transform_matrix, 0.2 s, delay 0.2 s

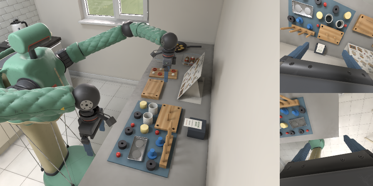R 653 -489 1311, 0 0 -100, 0 -100 0, 110. L 867 71 1285, 0 0 -100, 0 100 0, 110. Base. Camera 932 -933 1900, -18 78 -60, 98 21 -3
right matrix: 1.000 0.001 -0.002 0.653 0.001 -1.000 0.002 -0.489 -0.002 -0.002 -1.000 1.311; gripper: 0.110
left matrix: -1.000 -0.001 -0.002 0.867 -0.001 1.000 0.003 0.071 0.002 0.003 -1.000 1.285; gripper: 0.110
base: 0.000 0.000 0.000

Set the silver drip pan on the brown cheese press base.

right matrix: 1.000 0.001 -0.002 0.653 0.001 -1.000 0.003 -0.489 -0.002 -0.003 -1.000 1.311
left matrix: -1.000 -0.001 -0.002 0.866 -0.001 1.000 0.004 0.072 0.002 0.004 -1.000 1.285
base: -0.002 -0.054 0.000
